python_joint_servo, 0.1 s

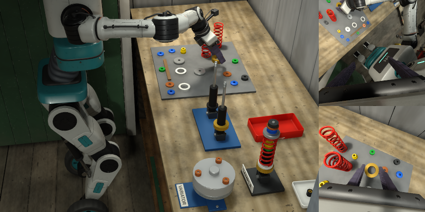R joints 98 25 -112 89 -109 53 -121, 620 -85 68, 49 13 -86, 25 -97 0, 53. L joints 144 35 -96 88 -20 104 -145, 276 92 466, -28 -31 -91, -51 -76 42, 128. Torso joints 344. Base. Camera 76 -1685 1124, 14 77 -62, 98 -18 -1
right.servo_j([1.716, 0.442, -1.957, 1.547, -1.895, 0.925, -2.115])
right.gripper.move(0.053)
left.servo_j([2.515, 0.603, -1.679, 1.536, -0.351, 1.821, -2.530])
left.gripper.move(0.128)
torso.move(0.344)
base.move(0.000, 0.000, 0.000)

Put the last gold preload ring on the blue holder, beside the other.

right.servo_j([1.797, 0.557, -1.946, 1.667, -1.874, 1.002, -2.066])
right.gripper.move(0.043)
